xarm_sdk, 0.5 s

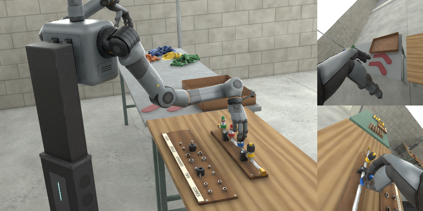R 434 -542 102, 0 0 -100, -79 -61 0, 22, tips 17 27 123, 25 65 124, 6 66 124, -13 42 56. L 562 229 530, 0 0 -100, -100 0 0, 96, tips 17 13 122, 29 -106 123, 6 -107 125, -18 -107 121. Base. Camera -1036 -1279 841, 73 59 -34, 61 -79 -7
right.set_servo_cartesian([433.7, -542.5, 102.3, -179.9, 0.0, -52.6])
right.set_gripper_position(196)
right.move_thumb(16.9, 26.9, 123.2)
right.move_index(25.1, 64.6, 124.1)
right.move_middle(5.6, 66.4, 123.8)
right.move_ring(-13.5, 42.1, 56.4)
left.set_servo_cartesian([562.5, 229.5, 529.8, 180.0, 0.0, -90.0])
left.set_gripper_position(850)
left.move_thumb(17.0, 12.7, 122.0)
left.move_index(29.1, -106.0, 123.5)
left.move_middle(5.6, -106.9, 124.6)
left.move_ring(-18.0, -107.0, 121.0)
base.move(0.0, 0.0, 0.0)

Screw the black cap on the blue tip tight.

right.set_servo_cartesian([432.6, -542.8, 103.1, -180.3, 0.5, -72.7])
right.set_gripper_position(222)
right.move_thumb(16.8, 25.6, 123.2)
right.move_index(25.2, 66.8, 124.1)
right.move_middle(5.6, 68.6, 124.2)
right.move_ring(-13.5, 42.2, 56.4)
left.set_servo_cartesian([560.5, 230.1, 530.7, 180.0, 0.0, -90.0])
base.move(-0.1, 0.0, -0.1)
